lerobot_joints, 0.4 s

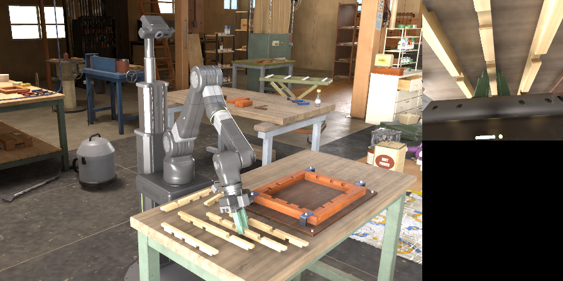R joints 13 48 72 10 40 -26, 683 -183 18, 37 4 -93, -11 99 -1, 13. Torso joints 401. Base. Camera 1544 -1032 670, -74 61 -28, 63 77 1
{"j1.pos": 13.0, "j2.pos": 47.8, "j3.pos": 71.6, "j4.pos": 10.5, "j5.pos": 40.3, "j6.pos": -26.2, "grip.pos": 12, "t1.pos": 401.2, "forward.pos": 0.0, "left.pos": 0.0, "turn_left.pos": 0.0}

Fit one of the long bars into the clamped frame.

{"j1.pos": 13.0, "j2.pos": 46.8, "j3.pos": 71.4, "j4.pos": 10.2, "j5.pos": 41.6, "j6.pos": -25.8, "grip.pos": 0, "t1.pos": 401.3, "forward.pos": 0.0, "left.pos": 0.0, "turn_left.pos": 0.0}
